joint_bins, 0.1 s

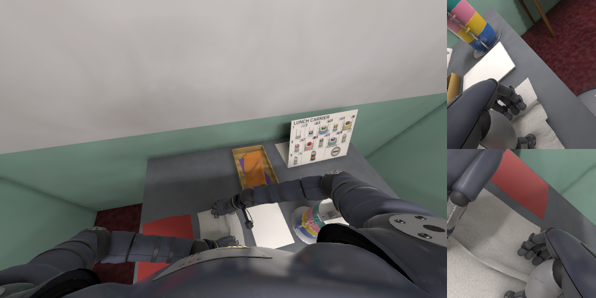R joints 37 32 -101 88 57 -20 -28, 291 -40 15, 0 1 -100, 2 100 1, 58, tips 14 9 124, 21 81 125, 4 83 125, -12 79 122, -28 81 110. L joints 26 25 -110 97 4 -30 21, 130 -35 15, 0 -2 -100, 1 100 -2, 39, tips 15 -20 124, 21 -74 125, 4 -74 125, -12 -69 122, -28 -71 109. Torso joints 909. Base. Head -9 54. Camera 121 -11 831, 58 -9 -81, -15 -99 0

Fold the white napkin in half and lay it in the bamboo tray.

128 129 128 129 127 128 128 143 128 127 128 128 129 128 128 128 128 128 129 128 128 129 128 128 128 128 128 128 128 128 108 128 131 129 128 127 128 128 127 128 128 126 128 128 126 128 128 128 128 128 128 128
